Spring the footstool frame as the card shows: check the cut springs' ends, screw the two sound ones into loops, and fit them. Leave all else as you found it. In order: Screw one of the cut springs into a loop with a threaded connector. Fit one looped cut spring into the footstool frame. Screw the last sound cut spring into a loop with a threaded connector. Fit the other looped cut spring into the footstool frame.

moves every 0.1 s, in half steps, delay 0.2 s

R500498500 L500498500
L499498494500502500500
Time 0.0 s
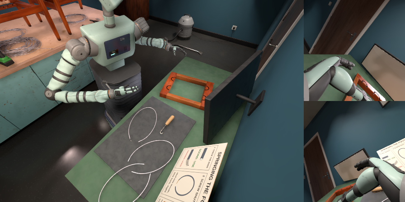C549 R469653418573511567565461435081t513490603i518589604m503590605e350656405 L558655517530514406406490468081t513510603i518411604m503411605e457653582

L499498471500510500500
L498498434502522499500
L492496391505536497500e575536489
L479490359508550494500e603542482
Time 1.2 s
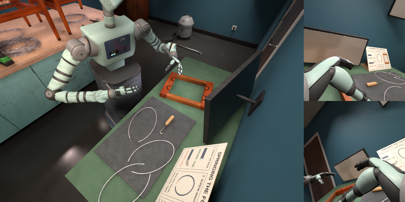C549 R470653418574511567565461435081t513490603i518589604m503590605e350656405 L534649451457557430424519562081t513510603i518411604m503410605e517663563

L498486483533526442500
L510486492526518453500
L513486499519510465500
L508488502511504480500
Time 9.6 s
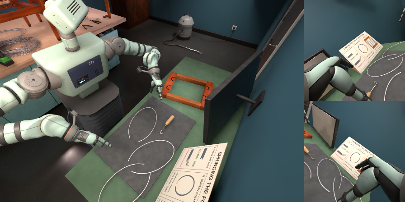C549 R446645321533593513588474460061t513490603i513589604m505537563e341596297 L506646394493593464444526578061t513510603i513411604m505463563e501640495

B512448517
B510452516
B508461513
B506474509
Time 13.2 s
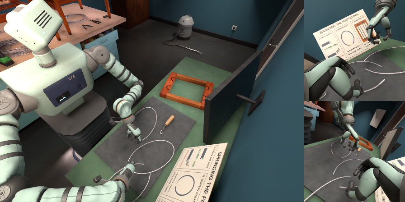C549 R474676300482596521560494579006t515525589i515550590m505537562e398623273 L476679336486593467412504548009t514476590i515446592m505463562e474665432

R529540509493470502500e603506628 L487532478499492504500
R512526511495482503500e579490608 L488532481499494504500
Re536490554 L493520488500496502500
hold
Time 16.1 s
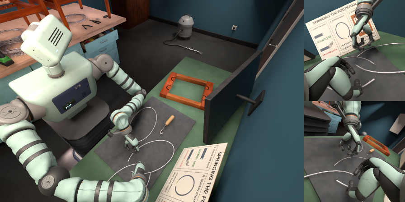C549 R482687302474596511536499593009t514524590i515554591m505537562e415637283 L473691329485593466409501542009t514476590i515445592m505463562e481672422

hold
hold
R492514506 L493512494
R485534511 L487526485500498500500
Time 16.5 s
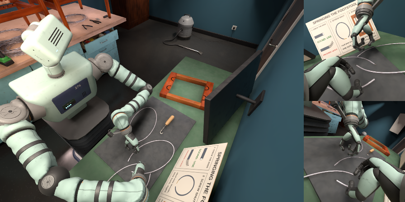C549 R482687302474596511536499593009t514524590i515554591m505537562e415637283 L473691329485593466409500542009t514476590i515445592m505463562e490662421

R483540510500502502500 L486530480
R486540509 L486530480
R485540511 L486528482500498500500
R485536511500500502500 L487526485e490506483
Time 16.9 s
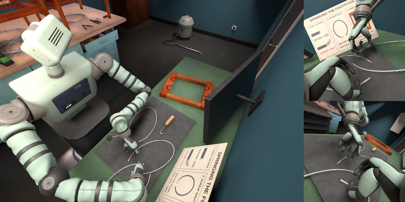C549 R480694304474596511536499593009t514524590i515554591m505537562e414640282 L471696326485593466409500541009t514476590i515445592m505463562e487665418

R490520508 L492516492
hold
hold
R498498501
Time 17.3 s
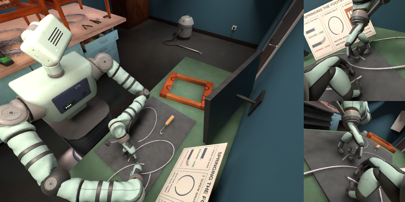C549 R477701306473596511537500593009t514524590i515554591m505537562e412645284 L469701322485593466408500540009t514476590i515445592m505463562e485667415

hold
L500498500
R498498501
R498500501 L498500501
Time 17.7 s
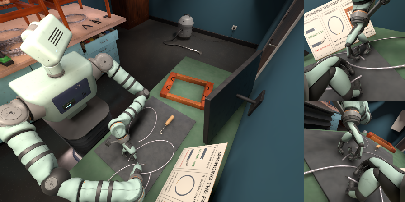C549 R477702306473596511537500593009t514524590i515554591m505537562e412645284 L469702322485593466408500540009t514476590i515445592m505463562e485667415

R498500501 L498500501
R498500501 L498500501
R496500501 L498500500
R496500501 L500500500
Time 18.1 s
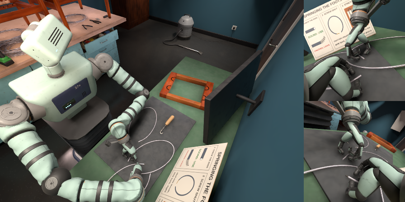C549 R477702306473596511537500593009t514524590i515554591m505537562e413645284 L469702322485593466408500540009t514476590i515445592m505463562e485667415

R498500501 L500500502
L498500501
R498500501 L498500501
R498500501 L500500502
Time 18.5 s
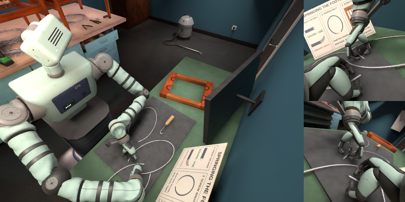C549 R477703306473596511537500593009t514524590i515554591m505537562e413645284 L469703322485593466408500540009t514476590i515445592m505463562e484667415

R498500501 L500500502
R498500501 L500500502
R498502501 L498500500
Rt500500501 L498502500
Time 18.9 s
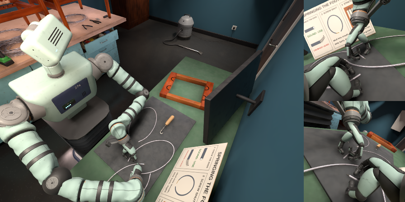C549 R477703305473596511537500593009t515524590i515554591m505537562e413646284 L469704322485593466408500540009t514476590i515445592m505463562e484667415

R498496501i499501501 L500498502
L500496502
hold
Rt499499501
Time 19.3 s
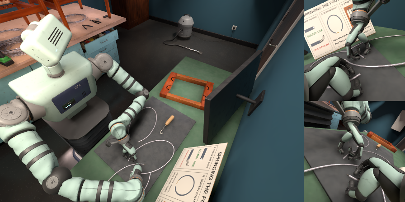C549 R477703305473596511537500593009t515524590i515555592m505537562e413646285 L469704323485593466408500540009t514476590i515445591m505463562e484667415

hold
hold
R498502501498502500500 L498500500
R498504501 L500500498
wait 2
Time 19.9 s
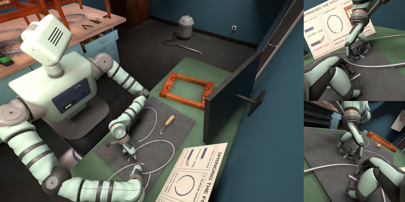C549 R477703305473596511537500593009t515524591i514555592m505537562e412646284 L469704322485593466408500540009t514476590i515445591m505463562e484667415

hold
Rt500504500i501495500 Lt500496500i500505500
hold
hold
Rt500503500i500495500 Li501505500
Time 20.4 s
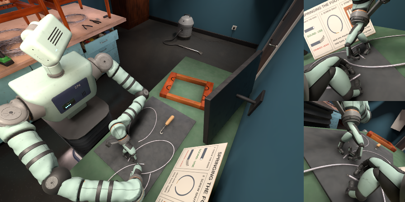C549 R477704305473596510538500593006t515526590i515552591m505537562e413646284 L469704322485593466408500540005t515474590i515449591m505463562e484667415

Lt500498500i501505500
Ri500496501
Rt499502501i500496501 Lt500497500i500505500
Rt499503501i500496501 Lt500497501i500504500
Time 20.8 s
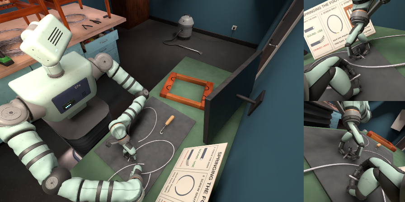C549 R477704305473596510538501593001t515528590i515547591m505537562e413646284 L469704322485593466408500540001t515472590i516453592m505463562e484667415

Rt499503501i500496500 Lt500497501
Rt499504501 Lt499496501
Rt500503499i501496498 Lt500496498i501504497
Rt502512493i503488492m500500498 Lt502488492i503513490m500500498
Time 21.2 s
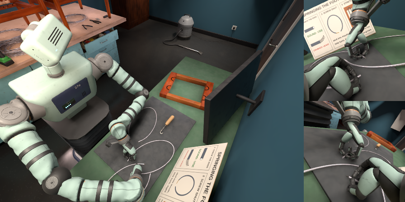C549 R477703306473596510538500593000t515530590i516544592m505537562e413646284 L469704322485593466408500540000t515469591i516456592m505463562e484667415

Rt503519486i505481484m500500497 Lt503480485i505519483m500500497
Rt503521484i505480482 Lt503479484i505521482
Rt503522484i505480482m500500497 Lt503478484i505521482m500500497
Lt503480486i505519484
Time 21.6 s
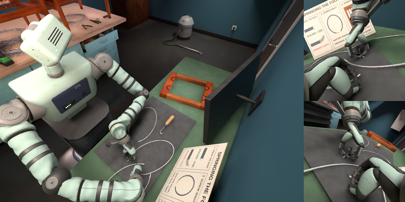C549 R477704306473596511537500593000t515532590i516543591m505537560e413646284 L469704322485593466408500540000t515468590i516457591m505463560e484667415

Rm500500497 Lt503478483i505521481m500500497
L498500500
Lm500500497
Ri505479482m500500498
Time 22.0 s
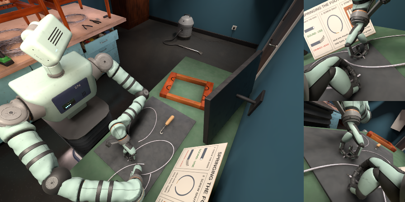C549 R477704305473596511537500593000t515532590i516543591m505537557e413646284 L469704322485593466408500540000t515468590i516457592m505463557e484667415

hold
Lm500500498
R498500501m500500498 L498498500
R498496501 L498492500
R496488501 L498486500
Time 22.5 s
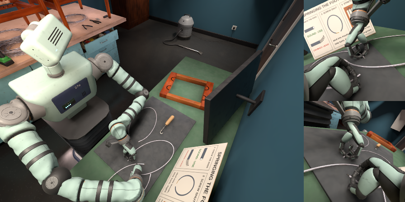C549 R477703306473596511538500593000t515532590i516543592m505537555e413646284 L469704322485593466408500540000t515468590i516457592m506463554e484667415

R496480501t503520485i505481482m500501499 L498480501t503482487i505518484m500499499
R498476501t502517489i504484486m500501499 L498478501t502485490i504515488m500499498
R497482503t501513492i503487490m500501498 L498482501t501490493i503512491
Rt501510494i502489492 Lt501490494i503511492
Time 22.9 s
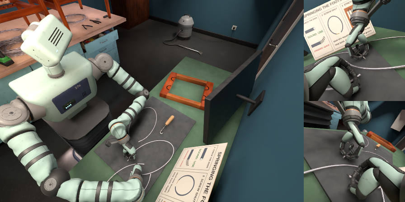C549 R477702305473596510538501593000t515532590i516543592m505537553e412645283 L469702322485593466408500540000t515468590i516457592m506463553e484667415

R498496501 L500496502
Rm500500501
hold
hold
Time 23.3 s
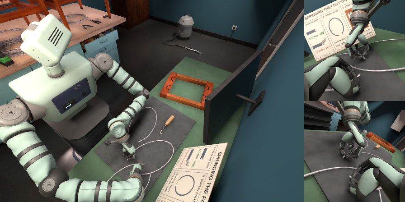C549 R477700306473596510537500593000t515532590i516543592m505538551e412644282 L469700322485593466408500540000t515468590i516457592m506462551e485667415

hold
hold
hold
R493466504502514499500 L499478504
R488434505505528497500 L500458508501502502500
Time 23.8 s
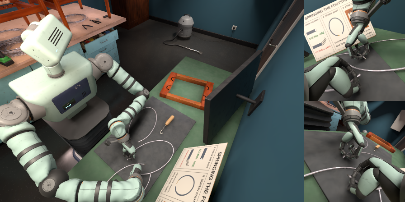C549 R477700305473596511537500593000t515532590i517543592m505538553e411644282 L469700322485593466408500540000t515468590i516457592m506462551e485667415

R486426505505532495500t501512493i502488491 L498452510e515480497
R488428505505532495500t502514491i503486489 L498454508502502500500e515480496
R488428507507534496500t502516489i503485487 L500454508502502500500e514482495
R488430507507534496500t503518488i504484486 L500454510502502500500
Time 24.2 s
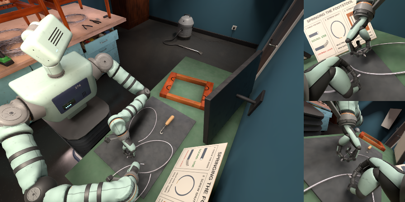C549 R476689306477596517552497585000t515532590i516543592m505538553e403641274 L469693323484593466409499541000t515468590i516457592m506462551e486665415

R486430507507534496500t503520485i504482484 L500454510502502500500
R486432507505536495500t504522483i505481482 L502452509501502502500
R486436509505536495500i505481483 L502452511503504503500
R486438509506536493500 L502454511
